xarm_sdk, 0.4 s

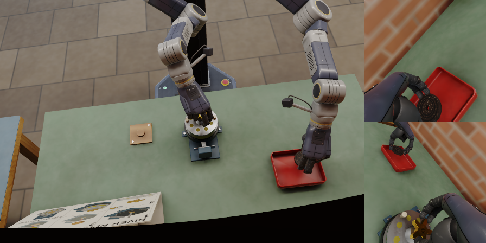R 535 22 126, 0 0 -100, 89 46 0, 33, tips 15 23 124, 25 71 125, 5 71 125, -10 43 57, -22 42 51. L 682 331 57, 0 0 -100, -97 26 0, 48, tips 15 -15 125, 24 -78 126, 6 -79 125, -10 -43 56, -22 -42 51. Base. Camera 1066 22 1023, -50 -6 -87, 4 99 -9
right.set_servo_cartesian([535.2, 21.8, 126.5, 179.8, 0.1, 117.2])
right.set_gripper_position(292)
right.move_thumb(15.5, 23.5, 123.9)
right.move_index(24.6, 71.4, 125.0)
right.move_middle(5.5, 71.4, 124.6)
right.move_ring(-9.9, 42.6, 56.7)
right.move_little(-22.0, 41.5, 51.2)
left.set_servo_cartesian([682.0, 331.3, 57.5, -179.9, 0.1, -105.1])
left.set_gripper_position(424)
left.move_thumb(15.3, -15.3, 124.6)
left.move_index(24.1, -77.6, 125.6)
left.move_middle(5.9, -78.7, 125.0)
left.move_ring(-10.3, -42.9, 56.1)
left.move_little(-21.9, -41.6, 51.0)
base.move(0.0, 0.0, 0.0)

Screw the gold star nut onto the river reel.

right.set_servo_cartesian([540.1, 27.6, 126.5, 179.7, 0.1, 117.2])
right.set_gripper_position(499)
right.move_thumb(15.3, 11.5, 124.0)
right.move_index(23.6, 82.2, 125.1)
right.move_middle(6.3, 82.0, 125.0)
right.move_ring(-9.8, 41.4, 64.3)
right.move_little(-21.6, 38.8, 59.3)
left.set_servo_cartesian([682.1, 331.4, 57.6, -179.9, 0.1, -105.1])
left.set_gripper_position(291)
left.move_thumb(15.7, -35.4, 121.4)
left.move_index(22.9, -68.2, 124.3)
left.move_middle(5.9, -68.2, 122.3)
left.move_ring(-10.7, -42.4, 55.6)
left.move_little(-21.5, -41.6, 50.9)
base.move(0.1, 0.0, 0.0)
